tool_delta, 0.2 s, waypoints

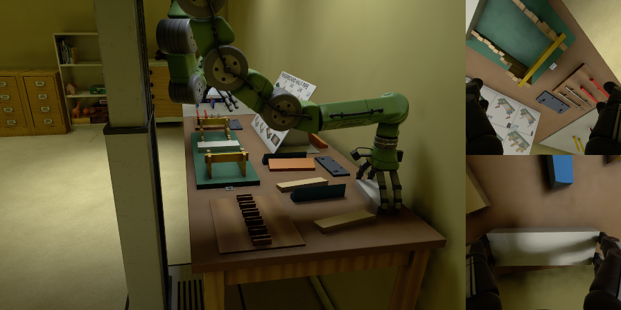R 420 462 846, 0 100 0, -4 0 100, 126, tips 18 -87 138, 18 87 138, -18 87 138, -18 -88 138. L -68 332 1403, 5 98 17, -75 -8 65, 126, tips 18 96 132, 18 -96 133, -18 -96 132, -18 96 133. Base. Camera 1259, 0 37 93, 100 0 0

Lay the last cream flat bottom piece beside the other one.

R500500500500500500500t500507504i500490505m500487506r500513506 L500500500t500500500i500501500m500501500r500500500 B500500500
